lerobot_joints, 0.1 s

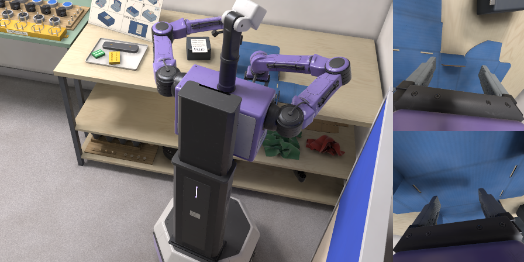R joints 110 26 70 117 -82 -79 105, 464 -6 800, 41 10 -90, -24 97 0, 84. L joints 96 39 89 91 -62 -106 9, 585 170 840, 20 5 -98, 95 23 21, 94. Torso joints 584. Base. Camera -1126 -387 2081, 65 27 -71, 42 -90 4
{"right_j1.pos": 110.3, "right_j2.pos": 25.6, "right_j3.pos": 69.9, "right_j4.pos": 117.3, "right_j5.pos": -82.3, "right_j6.pos": -78.6, "right_j7.pos": 104.5, "right_grip.pos": 89, "left_j1.pos": 96.2, "left_j2.pos": 38.7, "left_j3.pos": 88.9, "left_j4.pos": 90.6, "left_j5.pos": -62.5, "left_j6.pos": -106.4, "left_j7.pos": 9.4, "left_grip.pos": 100, "t1.pos": 583.8, "forward.pos": 0.0, "left.pos": 0.0, "turn_left.pos": 0.0}

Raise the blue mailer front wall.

{"right_j1.pos": 109.2, "right_j2.pos": 25.2, "right_j3.pos": 69.0, "right_j4.pos": 117.1, "right_j5.pos": -84.2, "right_j6.pos": -77.8, "right_j7.pos": 105.0, "right_grip.pos": 89, "left_j1.pos": 96.2, "left_j2.pos": 38.7, "left_j3.pos": 88.8, "left_j4.pos": 90.6, "left_j5.pos": -62.4, "left_j6.pos": -106.4, "left_j7.pos": 9.5, "left_grip.pos": 100, "t1.pos": 583.7, "forward.pos": 0.0, "left.pos": 0.0, "turn_left.pos": 0.0}
